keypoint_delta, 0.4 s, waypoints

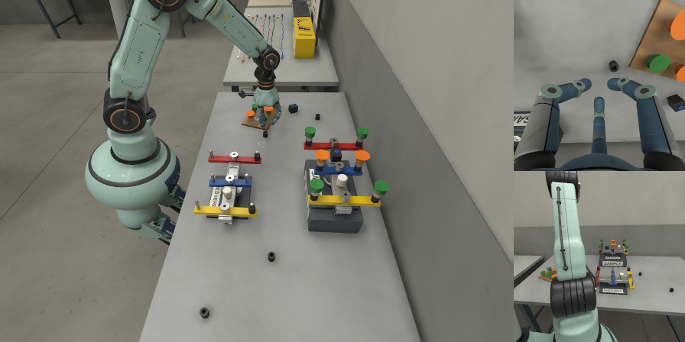R 17 620 853, 0 100 -1, 60 0 80, 28, tips 0 -22 146, 19 11 147, -19 11 147. Base. Camera 723, -2 73 69, 100 3 0

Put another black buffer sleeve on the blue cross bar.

R506537530500500502501499501t500500500i500500500m499499500 B500500500
